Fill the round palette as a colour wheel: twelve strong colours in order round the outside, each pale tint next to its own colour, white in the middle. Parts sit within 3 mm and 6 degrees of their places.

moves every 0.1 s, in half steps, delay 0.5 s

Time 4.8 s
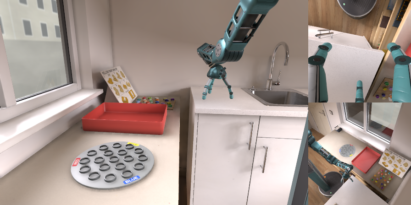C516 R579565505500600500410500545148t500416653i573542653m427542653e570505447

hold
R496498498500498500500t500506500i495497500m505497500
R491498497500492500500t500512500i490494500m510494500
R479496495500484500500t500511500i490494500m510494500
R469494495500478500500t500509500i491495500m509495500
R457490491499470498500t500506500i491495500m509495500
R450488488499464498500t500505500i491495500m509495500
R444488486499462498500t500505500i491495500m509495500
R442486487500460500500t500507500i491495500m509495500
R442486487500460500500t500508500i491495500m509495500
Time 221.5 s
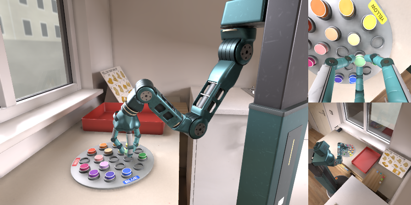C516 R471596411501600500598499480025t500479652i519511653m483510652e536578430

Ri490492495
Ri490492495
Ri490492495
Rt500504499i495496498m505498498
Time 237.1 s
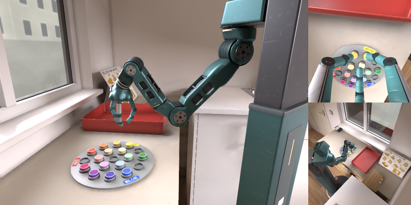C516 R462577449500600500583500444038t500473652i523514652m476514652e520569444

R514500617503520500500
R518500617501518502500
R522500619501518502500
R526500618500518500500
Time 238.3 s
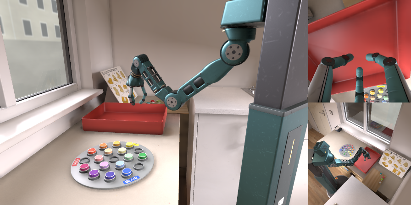C516 R472577522500600500553500416038t500473652i523514652m476514652e523564483

R556500605500514500500
R559498605500514500500
R560502604503514500500
R561506601503512500500
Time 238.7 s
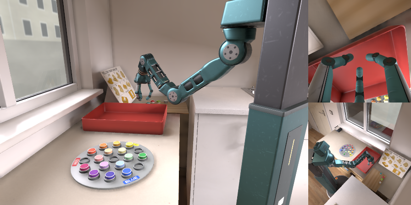C516 R481577545500600500544500410038t500473652i523514652m476514652e528560495

R564510599504512502500
R565516596506512501500
R565522596506510501500
R562528593506510501500
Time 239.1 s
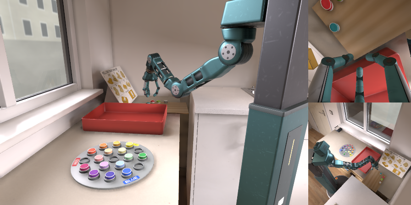C516 R493577566500600500535500406038t500473652i523514652m476514652e534555506

R559536585506508501500
R550542572506506501500
R539544556504506502500
R524542537
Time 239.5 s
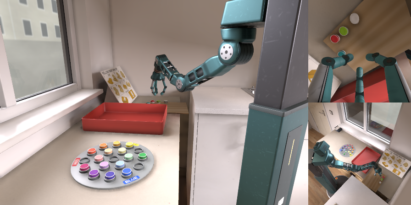C516 R506580586500600502527502404038t500473652i523514652m476514652e541548516

R511536519503502500500
R503524508
R501512502
hold
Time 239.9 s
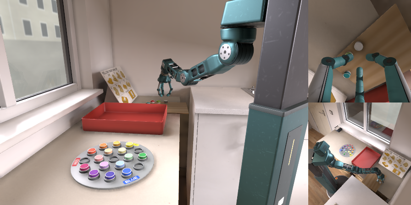C516 R517588602499600504522504403038t500473652i523514652m476514652e547542522

hold
R500512500
R500522500
R499526498
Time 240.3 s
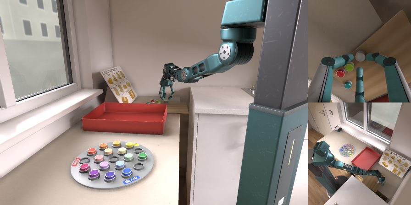C516 R518594605499600505521505402038t500473652i523514652m476514652e548540523

R500520500
R500516500
R500508500
R501504494499500498500
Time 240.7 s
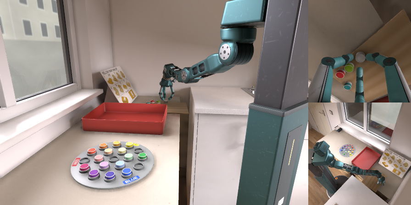C516 R518596605499600505521505402038t500473652i523514652m476514652e548540523

R502502489497500500500
R502500486494500499500
R504498485494500499500
R502498486494500499500
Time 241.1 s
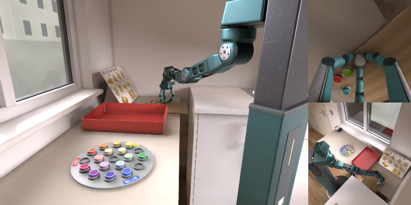C516 R518599605499600505521505402038t500473652i523514652m476514652e548540523

R502500489
R499500498497500500500
R499500506
hold
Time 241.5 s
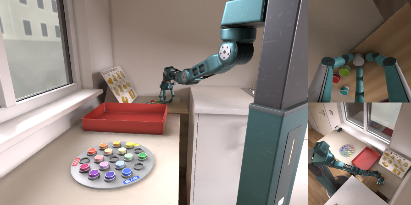C516 R519599602500600502521502402038t500473652i523514652m476514652e548542522

hold
hold
Rt500503500i498499500m502499500
Rt500505500i496498500m504498500
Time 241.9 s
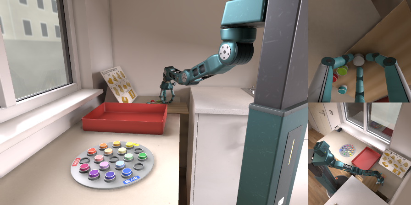C516 R519599601500600500521500402038t500473652i523514652m476514652e548542523

Rt500505500
Rt500505500i496498500m504498500
Rt500505500i496498500m504498500
Rt500501500i499500500m504498500
Rt500501499i499499499m501500500
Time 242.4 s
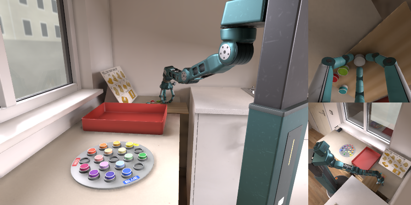C516 R519599601500600500521500402034t500475652i522513652m478513652e548541523

Rt500505498i493496497m505497498
Rt500510496i488493495m509495495
Ri489494495
hold
Rt500508497
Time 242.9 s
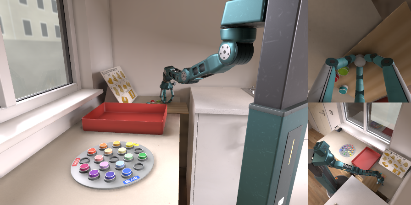C516 R519599601500600500521500402027t500479653i520512653m481511653e548541523

R500498500
R499490498
R498480497
R495468489500498500500
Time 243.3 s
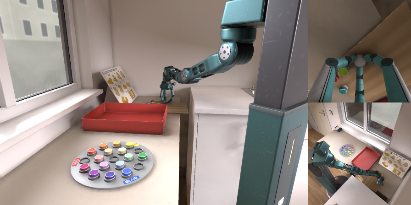C516 R519599601500600500521500402025t500480652i519511652m482510652e548541523

R490460482
R480452465500496500500
R471448447499494498500
R460448428499492498500
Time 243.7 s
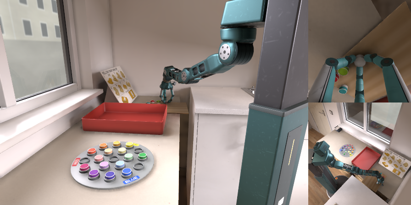C516 R519598601500600500521500402025t500480652i519511652m482510652e548542523

R452452414500490500500t500510496i488493494m510494495
R448460405498490501500t500511495i487492493m512493494
R447468400497488500500i486492493
R446478398497486500500
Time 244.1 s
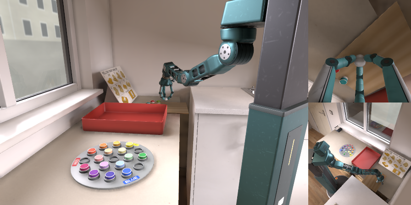C516 R516590596500600501523501403025t500480652i519511652m482510652e546547519

R446486394499486498500
R446490394499484498500
R448494395499484498500
R448498395497484500500
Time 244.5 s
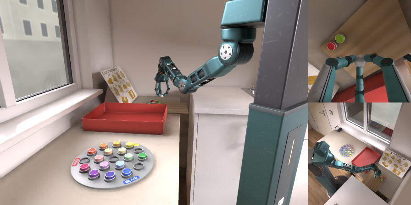C516 R507580579499600501529501404025t500480652i519511652m482510652e541555510

R450502393497484500500
R453502394497482500500
R453500391500480500500
R456500392500480500500
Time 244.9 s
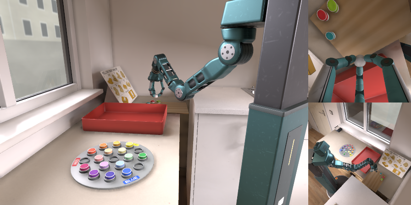C516 R496577557500600501539501408024t500480652i519511652m482510652e535562500

R458500390498480501500
R461500391497480500500
R462500390499478498500
R464500389499478498500
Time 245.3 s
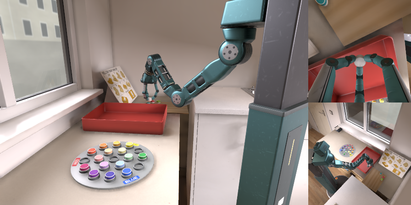C516 R486577536500600500550500414024t500480652i519511652m482510652e530567488

R465500388498478501500
R468500388498478501500
R471500389500478500500
R473500387499478498500
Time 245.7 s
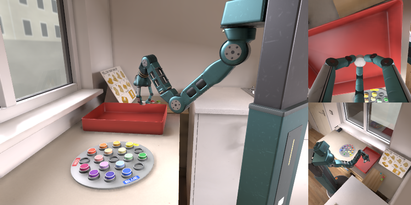C516 R478577513500600501562500422024t500480652i519511652m482510652e526570477

R473500385499476498500
R474500386498476501500
R477500387498476501500
R479502386498478501500
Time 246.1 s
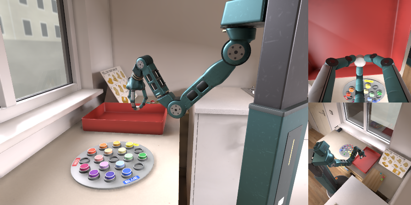C516 R471577490500600501574501432024t500480652i519511652m482510652e524571465

R479504386500478500500
R482508386500478500500
R484512387498478501500
R484518387498478501500
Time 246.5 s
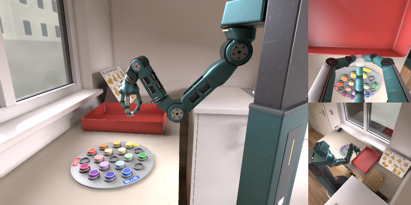C516 R466578467500600501584500446024t500480652i519511652m482510652e522571452

R485524388500480500500
R486530393500482500500
R487536402498484501500
R490540422498486501500
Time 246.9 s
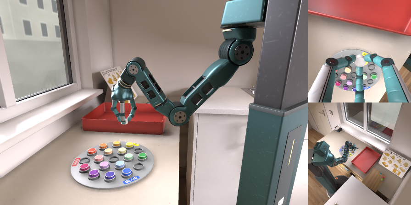C516 R462579443500600501591500460024t500480652i519511652m482510652e522570440

R493542444498490501500
R497538468
R499530484497498500500
R499518496
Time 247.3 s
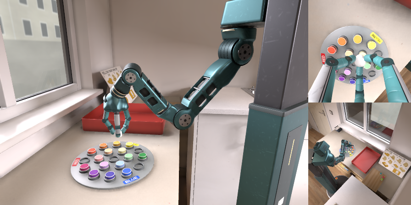C516 R459584420500600501596500473024t500480652i519511652m482510652e523570430

hold
hold
hold
hold
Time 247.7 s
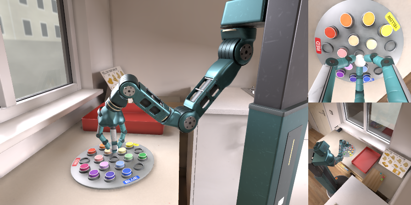C516 R458592410500600501598500478024t500480652i519511652m482510652e526571428

R498510501
R498520501
R500524503
R500520503501500502500
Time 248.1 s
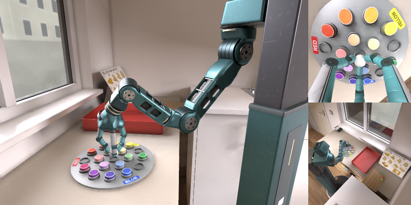C516 R458594409500600500598500479024t500480652i519511652m482510652e526571428

R500516500
R500510500
R500506500
hold
Rt500509496i489493495m510494495
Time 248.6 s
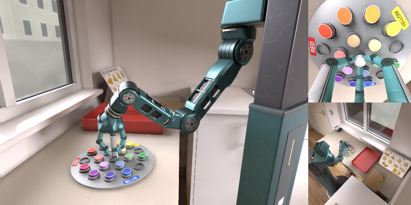C516 R457597410500600500598500479024t500480652i519511652m482510652e528573429

Rt500508497i491494496m508495497
Rt500506497i493495497m506497497
R500500500t500502499i497498499m502499499
R500498500t500499500i500500499m500500499
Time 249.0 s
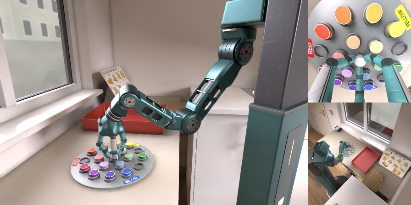C516 R458599410500600500598500479024t500480652i519511652m482510652e528573429

Rt500499500i501501500m499500500
Rt500498500i501501500m499501500
Rt500498500i502501500m498501500
Rt500496500i503502500m496502500
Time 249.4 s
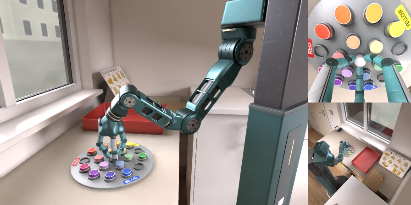C516 R458599410500600500598500479025t500480652i519511652m482510652e528573429

Rt500497500m497502500
Rt500497500
hold
R500498500
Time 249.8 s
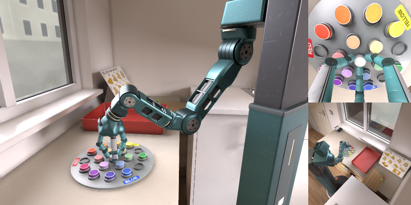C516 R458599410500600500598500479029t500478653i521512652m480511652e528573429

R500492503m499500501
R501482504
R501470512500502500500
R503460522
R506450540500506500500
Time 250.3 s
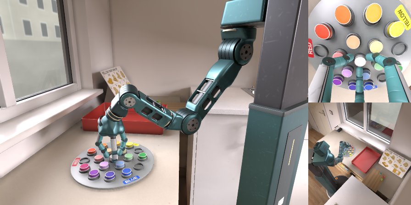C516 R458599410500600500598500479037t500474653i523514652m477513652e528573429

R508446558500510500500
R510448581500514500500
R513454598499516498500
R514462607500518497500
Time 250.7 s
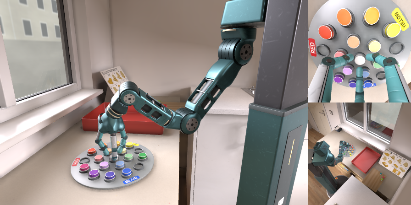C516 R458595411500600500598500478037t500473653i524514653m476514653e526572429

R515468612502520499500
R516476613502522499500
R517484612500522500500
R518490614500522500500
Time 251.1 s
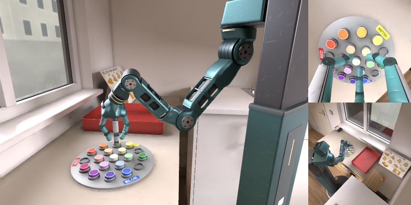C516 R459584424499600500596501471037t500473653i524514653m476514653e523571435

R518496614502522499500
R518498614502522499500
R520500613502522499500
R521500614500522500500
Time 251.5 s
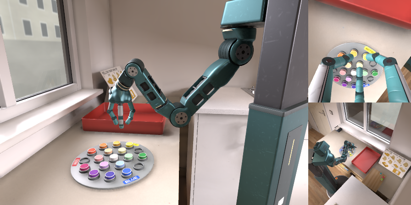C516 R462578447500600500590500457037t500473653i524514653m476514653e521571446

R523500613500522500500
R523498613500522500500
R523498613503522500500
R525498612503522500500
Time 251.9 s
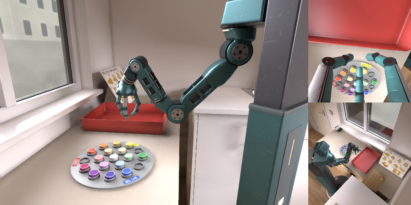C516 R466577471500600500583500444037t500473653i524514653m476514653e522571458

R527500613502522499500
R527500613500520500500
R529500611501520502500
R531498610501520502500
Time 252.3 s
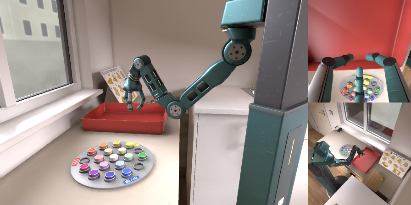C516 R470577494500600499573499431037t500473653i524514653m476514653e524570470

R533498611502518499500
R533498611502516499500
R533500611501516502500
R533500611501516502500
